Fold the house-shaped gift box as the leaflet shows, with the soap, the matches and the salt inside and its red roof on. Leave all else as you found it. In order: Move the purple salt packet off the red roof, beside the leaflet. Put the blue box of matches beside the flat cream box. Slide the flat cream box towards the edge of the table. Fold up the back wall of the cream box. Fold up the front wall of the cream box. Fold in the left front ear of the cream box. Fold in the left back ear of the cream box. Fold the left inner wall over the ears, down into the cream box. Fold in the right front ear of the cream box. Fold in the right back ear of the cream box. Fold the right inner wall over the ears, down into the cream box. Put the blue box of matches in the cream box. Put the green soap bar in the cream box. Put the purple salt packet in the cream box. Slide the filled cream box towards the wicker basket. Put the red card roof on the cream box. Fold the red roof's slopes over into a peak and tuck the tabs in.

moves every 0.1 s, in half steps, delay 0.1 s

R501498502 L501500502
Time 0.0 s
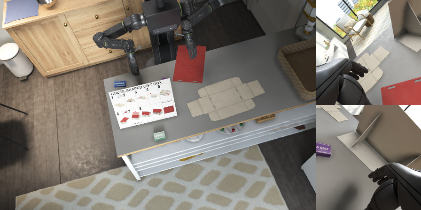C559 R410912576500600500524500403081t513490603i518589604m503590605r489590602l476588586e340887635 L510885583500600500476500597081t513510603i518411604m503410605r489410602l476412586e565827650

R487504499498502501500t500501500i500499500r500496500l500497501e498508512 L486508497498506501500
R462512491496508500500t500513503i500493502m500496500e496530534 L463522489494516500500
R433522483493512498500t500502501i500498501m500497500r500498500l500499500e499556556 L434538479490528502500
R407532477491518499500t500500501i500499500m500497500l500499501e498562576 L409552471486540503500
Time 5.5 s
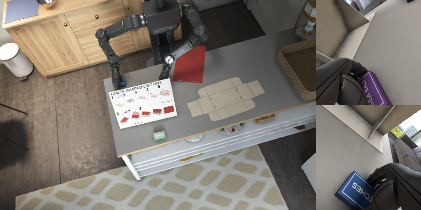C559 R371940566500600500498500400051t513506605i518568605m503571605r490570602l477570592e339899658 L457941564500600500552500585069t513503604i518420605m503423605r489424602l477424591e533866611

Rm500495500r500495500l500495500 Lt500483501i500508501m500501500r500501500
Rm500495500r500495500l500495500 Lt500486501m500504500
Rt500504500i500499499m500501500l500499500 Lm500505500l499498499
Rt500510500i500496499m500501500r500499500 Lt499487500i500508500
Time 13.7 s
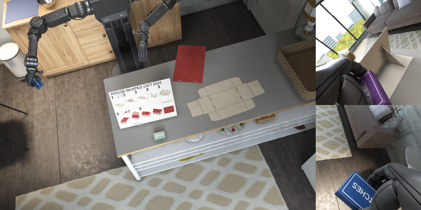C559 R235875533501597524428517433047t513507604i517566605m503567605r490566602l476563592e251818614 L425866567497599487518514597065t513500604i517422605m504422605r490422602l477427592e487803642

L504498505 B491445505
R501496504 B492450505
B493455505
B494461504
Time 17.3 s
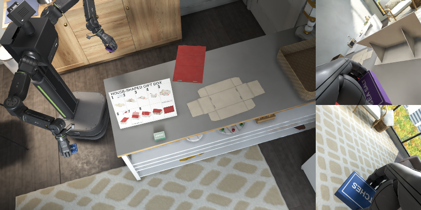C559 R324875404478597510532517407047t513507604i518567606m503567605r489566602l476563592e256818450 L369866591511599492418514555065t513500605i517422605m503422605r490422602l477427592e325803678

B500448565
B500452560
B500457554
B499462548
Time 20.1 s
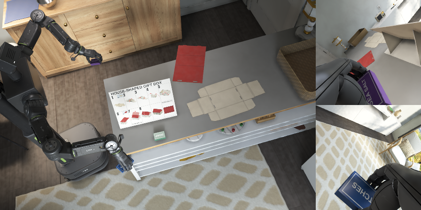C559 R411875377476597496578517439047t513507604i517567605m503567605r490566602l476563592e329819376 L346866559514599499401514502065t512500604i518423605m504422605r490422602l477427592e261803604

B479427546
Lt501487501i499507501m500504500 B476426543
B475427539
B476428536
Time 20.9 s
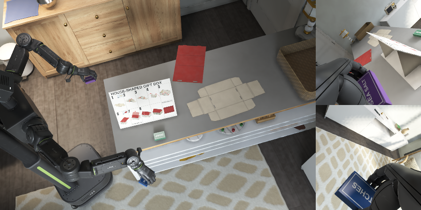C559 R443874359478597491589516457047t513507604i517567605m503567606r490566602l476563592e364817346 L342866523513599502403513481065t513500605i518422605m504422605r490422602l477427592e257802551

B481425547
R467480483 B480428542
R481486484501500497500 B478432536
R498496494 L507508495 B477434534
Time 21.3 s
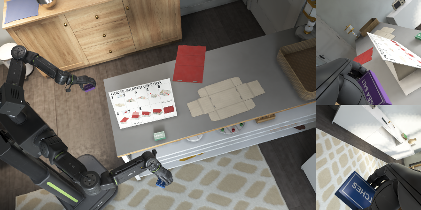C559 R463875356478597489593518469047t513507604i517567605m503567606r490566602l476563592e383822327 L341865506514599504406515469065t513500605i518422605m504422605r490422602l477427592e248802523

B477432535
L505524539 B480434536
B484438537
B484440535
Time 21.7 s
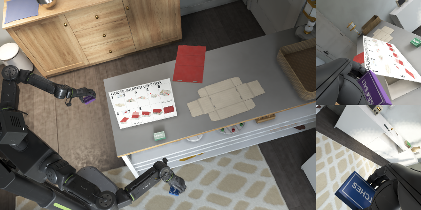C559 R481875348479597487596517478047t513507604i517567605m503567606r490566602l476563592e406818316 L345865485512599506410514460065t513500605i518422605m504422605r490422602l477427592e248804494

B484442533
B483444531
B484448530
B485451528
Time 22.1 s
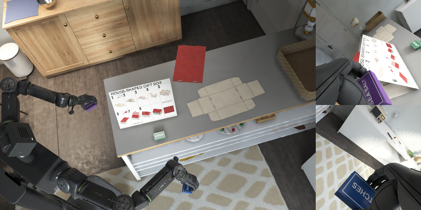C559 R497874348481597484598517488047t513507604i517567605m503567606r490566602l476563592e425818308 L349865471512599507414514451065t513500605i518422605m504422605r490422602l477427592e252804470

B486454526
B487458524
B488462522
B489466519
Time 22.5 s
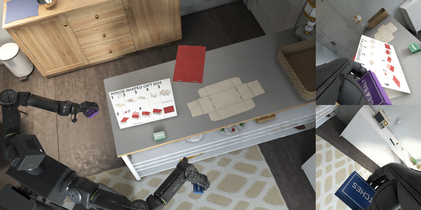C559 R510875348482597483598517495047t513507604i517567605m503567606r490566602l476563592e442818302 L353866460511599507418513445065t513500605i518422605m504422605r490422602l477427592e256804451

B490470517
B492474514
B493478512
B495483510
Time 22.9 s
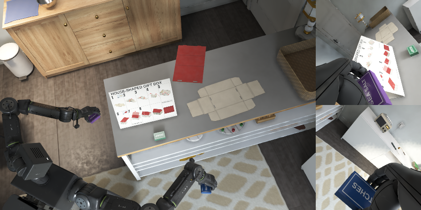C559 R520875348483597482599517500047t513507604i517567605m503567606r490566602l476563592e455818299 L357865451511599508421514440065t513500605i518422605m504422605r490422602l477427592e261804436

B496487507
B497492504
hold
hold
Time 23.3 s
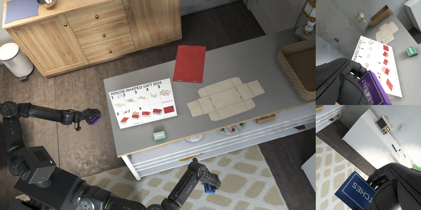C559 R523875348483597482598517502047t513507604i517567605m503567606r490566602l476563592e458818298 L358866448511599508422514439065t513500605i518422605m504422605r490422602l477427592e262804433

hold
hold
hold
hold
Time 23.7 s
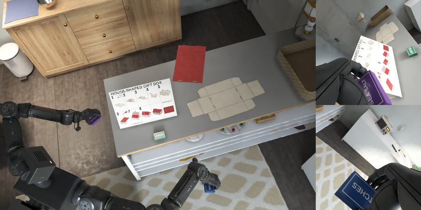C559 R523874348484597482599517502047t513507604i517567605m503567606r490566602l476563592e458818298 L358866448511599508422514439065t513500605i518422605m504422605r490422602l477427592e262804433

hold
hold
hold
hold
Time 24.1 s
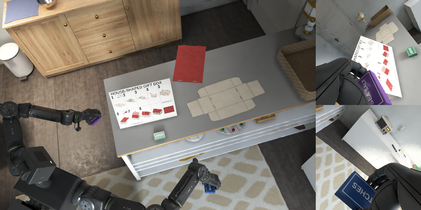C559 R523875348483597482598517502047t513507604i517567605m503567606r490566602l476563592e458818298 L358865448511599508422514439065t513500605i518422605m504422605r490422602l477427592e262804433

B501497501
B502493502
B502489504
B503486505
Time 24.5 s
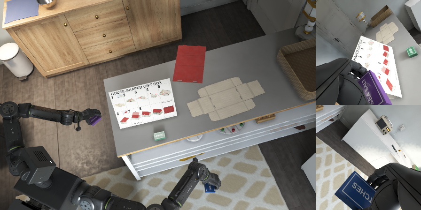C559 R524874348484597482599517502047t513507604i517567605m503567606r490566602l476563592e459818298 L358865448511599508422514439065t513500605i518422605m504422605r490422602l477427592e263804433

B504482507
B505479508
B506475510
B507472511
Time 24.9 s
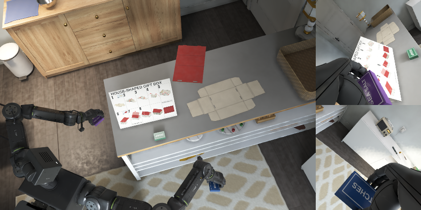C559 R530874350484597481598517504047t513507604i517567605m503567606r490566602l476563592e467818299 L363865447511599508423514437065t513500605i518422605m504422605r490422602l477427592e268804430

B508468512
B508465513
B509461514
B510458515
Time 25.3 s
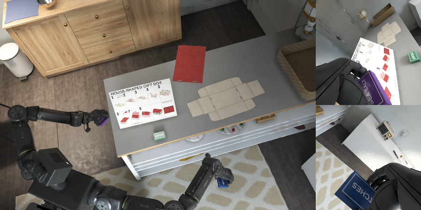C559 R542874355485597481598517507047t513507604i517567605m503567606r490566602l476563592e480818301 L372866446510599509426514435065t513500605i518422605m504422605r490422602l477427592e278804426

B511455517
B512452518
B512450519
B513447520
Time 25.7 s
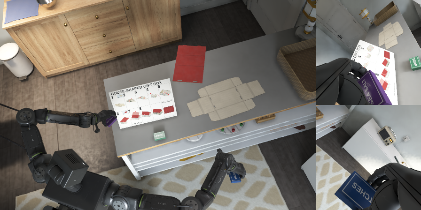C559 R559874362486597480598517512047t513507604i517567605m503567606r490566602l476563592e500818305 L385865445510599509429514431065t513500605i518422605m504422605r490422602l477427592e291804420

B514445521
B515442522
B515440522
B515438523
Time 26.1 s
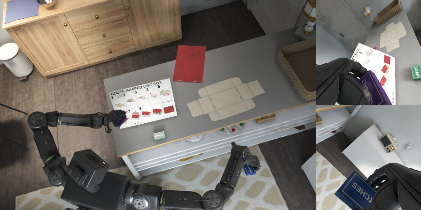C559 R579874371487597479597517518047t513507604i517567605m503567606r490566602l476563592e523818312 L400865444509599510433514427065t513500605i518422605m504422605r490422602l477427592e309804414

B516437524
B516435525
B517433525
B517432525
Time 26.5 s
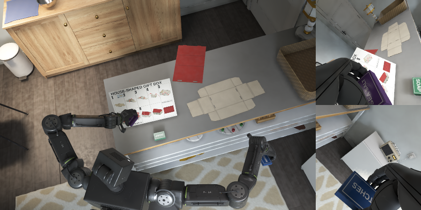C559 R602875384488597479595517524047t513507604i517567605m503567606r490566602l476563592e550818321 L419865444509599511438514423065t513500605i518422605m504422605r490422602l477427592e329804408

B517431526
B517430526
B518429527
B518429527
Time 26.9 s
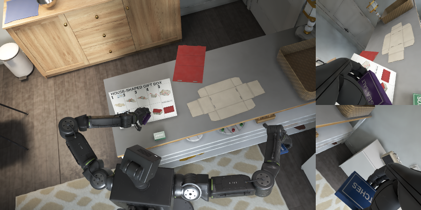C559 R629875401490597478593517532047t513507604i517567605m503567606r490566602l476563592e586818336 L441865446508599511445514418065t513500605i518422605m504422605r490422602l477427592e358804402

B518429527
B518428526
Rt501513499i501493499m501496499r499498500 B518428526
B518429527
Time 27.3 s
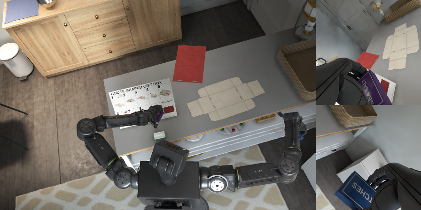C559 R652874419492597477590517539047t513507604i517567605m503567606r490566602l476563592e614818350 L461865450507599512451514414065t513500605i518422605m504422605r490422602l477427592e382804399

B518430527
B518430527
B517431526
B517432525
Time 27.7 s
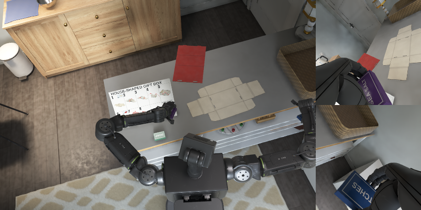C559 R670875437493597476587517545047t513507604i518566605m504567605r489566602l476563592e634818363 L478865454506599512457514411065t513500605i518422605m504422605r490422602l477427592e399804398

B517433525
B517434524
B516436524
B515439523
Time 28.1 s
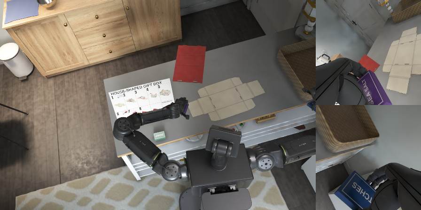C559 R690875457495597476584517551047t513507604i518566605m504567605r489566602l476563592e659818380 L497865460505599513464514408065t513500605i518422605m504422605r490422602l477427592e422804399

B515441523
B514443522
B514444521
B513447519
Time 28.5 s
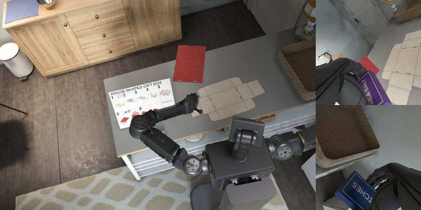C559 R705875476497597476580517557047t513507604i518566605m504567605r489566602l476563592e679818397 L513865466504599513470514406065t513500605i518422605m504422605r490422602l477427592e442804400

B512450518
B511453518
B511455517
B510458516
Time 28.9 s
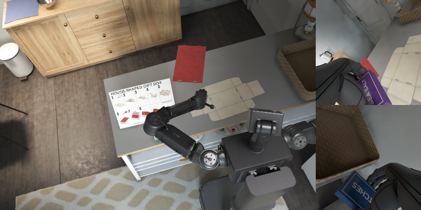C559 R718875492498597475577517561047t513507604i518566605m504567605r489566602l476563592e696818413 L526866473504599513475514404065t513500605i518422605m504422605r490422602l477427592e459804403

B509462514
B508465513
Lt499488500 B508468512
Rt499513499i499493499r501497500 B507471511
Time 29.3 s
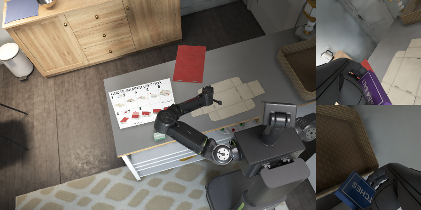C559 R727875505499597475575517564047t513507604i518566605m504567605r489566602l476563592e709818425 L536865478503599513479514403065t513500605i518422605m504422605r490422602l477427592e472804405

B506475509
B505479508
B504483507
B503486505
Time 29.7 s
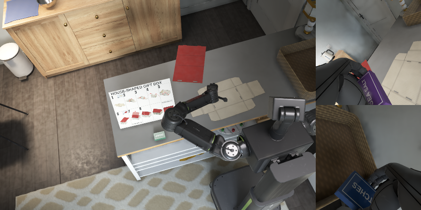C559 R733875515500597475573517567047t513507604i518566605m504567605r489566603l476563592e718818435 L543865482503599513482514403065t512500604i518423606m504422605r490422602l477427592e481804407

B502490503
B502494502
hold
Lt501488501m499504501
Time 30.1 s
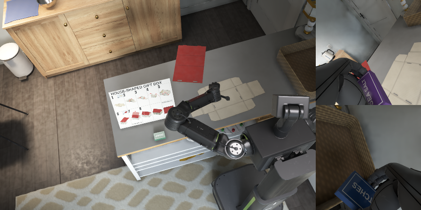C559 R735875518500597475572517567047t513507604i518566605m504567605r490566603l476563592e720818438 L545865483502599513483514402065t512500604i518423606m504422605r490422602l477427592e484804408

hold
hold
hold
hold
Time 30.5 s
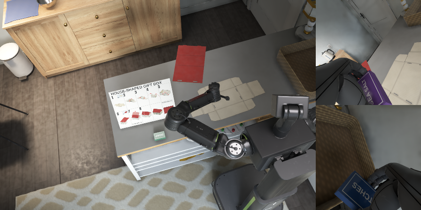C559 R734874518500597475572517567047t513507604i518566605m504567605r490566603l476563592e720818438 L545865483503599513483514402065t513500604i518423606m503422606r490422602l477427592e484804408

hold
hold
hold
R498504494502498499500
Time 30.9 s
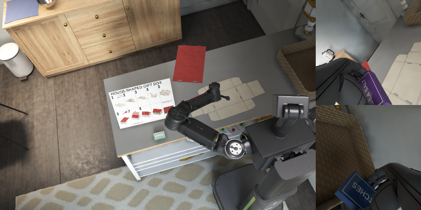C559 R735875518500597475572517567047t513507604i518566605m504567605r490566603l476563592e720818438 L545865483503599513483514402065t513500605i518423606m503422606r490422602l477427592e484804408

R494516490504490499500
R487534484507480497500
R474552478511466496500
R453574473517450495500e516606427
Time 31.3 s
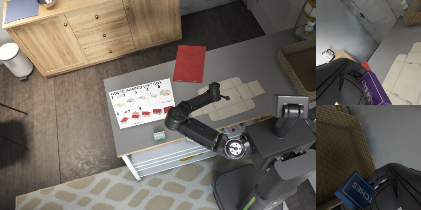C559 R734877517502597477568515571047t513507604i518566605m504567605r490566603l476563592e721823433 L545866483503599513483514402065t513500605i518423606m503422606r490422602l477427592e484804408

R414598474525430497500e507636409
R347622479535398501500e490662403
R269620493542372507500e462678416
R215590508545364515500e439672449
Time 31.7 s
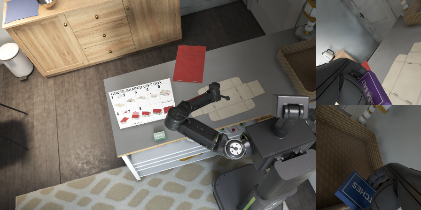C559 R725890514509599488544507590047t513507604i518566605m504567605r490566603l476563592e723839424 L545865483503599513483514402065t513500605i518423606m503422606r490422602l477427592e484804408

R201542522542376518500e425650491 Lt499488500m501504499
R228500524535398518500e427614522
R280476520526424518500e439578537
R346472514517448515500e456548537
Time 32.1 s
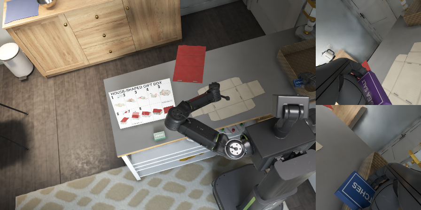C559 R679900517500599514476486596047t513507604i518566605m504567605r490566603l476563592e711866420 L545866483503599513483514402065t513500604i518423606m503422605r490422602l477427592e484804408

R410478506508468510500m499497500e474524527
Re489508515
hold
R495500498501498502500
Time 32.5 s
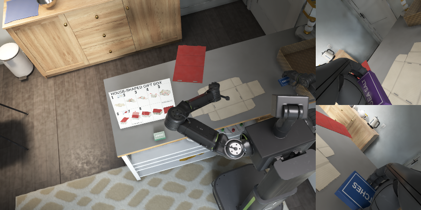C559 R664897519493598519460480590047t513507604i518566605m503567606r490566603l476563592e707869422 L545865483503599513483514402065t513500604i518423606m504422605r490422602l477427592e484804408

hold
hold
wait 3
R501504497
hold
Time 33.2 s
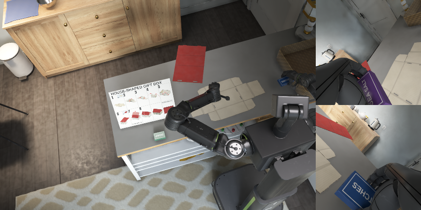C559 R663896519492598519460479589047t513507604i518566605m503567606r490566603l476563592e707869422 L545865483503599513483514402065t513500604i518423606m504422605r490422602l477427592e484804408

hold
Lt501487501m500503500
hold
hold
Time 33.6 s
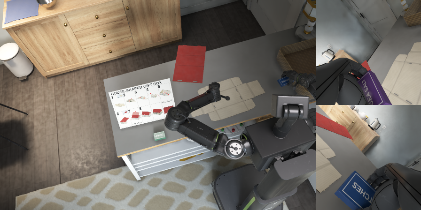C559 R664897519492598519460479589047t513507604i518566605m503567606r490566603l476563592e707869422 L545865483503599513483514402065t513500604i518423606m503422605r490422602l477427592e484804408

hold
L502502499
L507506502500502500500e502506506
L512510508500504500500e503522512
L519518514500508500500e503540518
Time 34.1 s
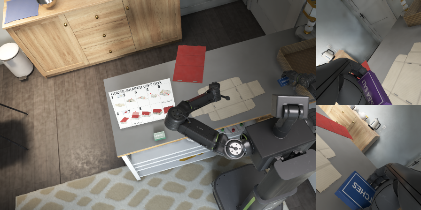C559 R664897519492598519460479589047t513507604i518566605m503567606r490566603l476563592e707869422 L545866484503599513482514403065t513500604i518423606m503422605r490422602l477427592e484804409

L519522520500508500500e501552519
L517530526500508500500e502570521
L509536529e500588515
L495544532e500604506
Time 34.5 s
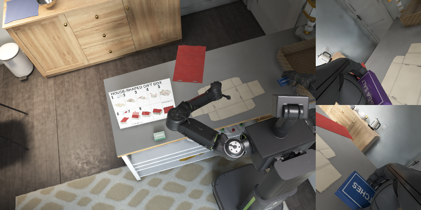C559 R664897519492598519460479589047t513507604i518566605m503567606r490566603l476563592e707869422 L549870488503599513478513403065t513500604i518423606m503422605r490422602l477427592e484815412

L476554531502498499500e500616494
L453566529502492499500e500626478
L429578522500486500500e499630460
L406590512500480500500e501630442
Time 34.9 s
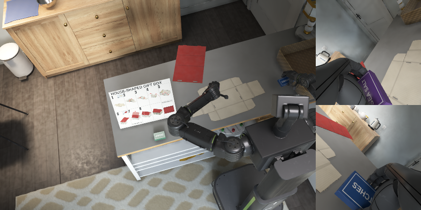C559 R664897519492598519460479589047t513507604i518566605m503567606r490566603l476563592e707869422 L544878493503599513480513403065t513500604i518423606m503422605r490422602l477427592e484834411

L385602496500476500500e500624423
L370612481500472500500e500614408
L357618464501472502500e502600396
L353618449501472502500e503584389
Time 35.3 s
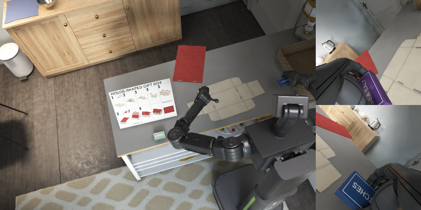C559 R664897519492598519460479589047t513507604i518566605m503567606r490566603l476563592e707870422 L526893492502599513492513401065t513500604i518423606m503422605r490422602l477427592e484853398

L352616436501472502500e504566386
L358610425501474502500t499488500e505550388
L365600420501476502500e504534395
L379588417501480502500e504524406
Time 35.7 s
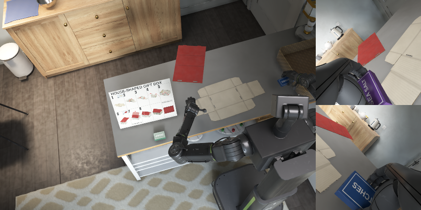C559 R663897519491598519460479589047t513507604i518566605m503567606r490566603l476563592e707869422 L507908483500599513504513401065t513500604i518423606m503422605r490422602l477427592e485861385

L393576420499482503500e504514417
L411562428499486503500e502506430
L429548440499488503500e502500445
L447534454e500496461
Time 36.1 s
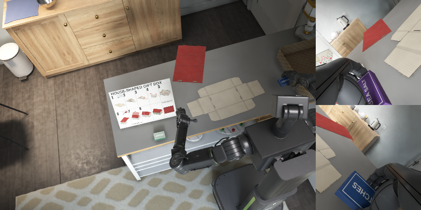C559 R663897519492598519460479589047t513507604i518566605m503567606r490566603l476563592e707869422 L490920470498599512514512402065t513500604i518423606m503422605r490422602l477427592e486864369

L467522470
L483512483500498500500
hold
hold
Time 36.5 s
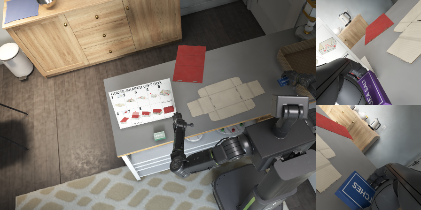C559 R663897519492598519460479589047t513507604i518566605m503567606r490566603l476563592e707869422 L486923467498599512516512402065t513500604i518423606m503422605r490422602l477427592e487864367

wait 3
L502502499
hold
Lt501487501
L502502499
Rt498513499m501496499r500497499
hold
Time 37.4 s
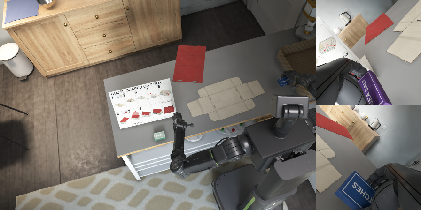C559 R663897519492598519460479589047t513507604i518566605m503567606r489566603l476563592e707869422 L486923467498599512516512402065t513500604i518423606m503422605r490422602l477427592e487865367

hold
R504528499497500499500 L500510500497500499500
R506556500492500497500 L500518500496500500500
R509588501487500494500 L500528500493500498500
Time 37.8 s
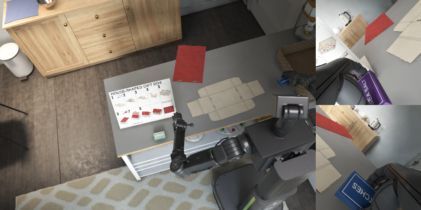C559 R663897519492598519460480589047t512507604i518566605m504566605r489566602l476563592e707870422 L486923467498599512516512402065t513500604i518423606m503422605r490422602l477427592e487865367

R512608502484500493500 L500534500491500499500
R512622502484500491500 L501538502488500498500
R513628501482500492500 L500542500488500498500
R513630501482500492500t501513499 L500542500488500498500
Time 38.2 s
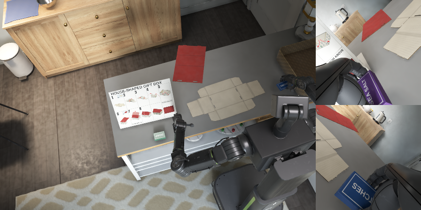C559 R665912519495599511459487590047t512507604i518566605m504566605r489566602l476563592e704872424 L486928467499600508516508402065t513500604i518423606m503422605r490422602l477427592e488866369

R513626501482500492500 L500542500488500498500
R509610501486500493500 L500542500
R506588500 L500542500494500500500
R504568499 L500542500
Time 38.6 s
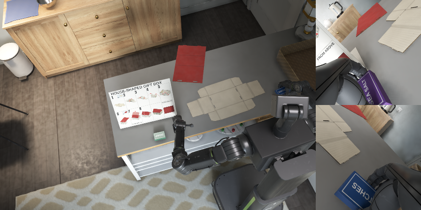C559 R667931519499600502459498591047t513507604i518566605m504566605r489566602l476563592e699876427 L486934467500600502516501401065t513500604i518423606m503422605r490422602l477427592e489868372

R503554497 L499540498498500501500
R502536499 L501532497
hold
hold
